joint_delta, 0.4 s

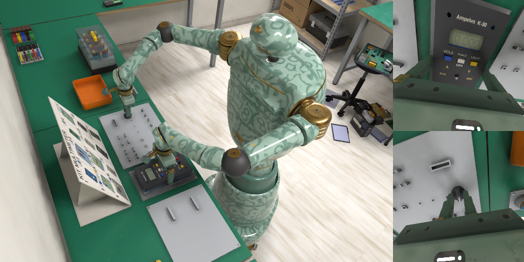R joints 87 62 -95 90 110 -88 59, 499 -397 837, 0 0 -100, -8 -100 0, 23. L joints 91 4 -100 74 113 -92 97, 503 -22 844, 0 0 -100, -4 -100 0, 110. Torso joints 290. Base. Camera 881 688 1953, -40 -55 -73, -85 52 8

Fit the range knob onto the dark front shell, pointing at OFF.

R490496500494491513494500 L500500500501499500500500 B500500500
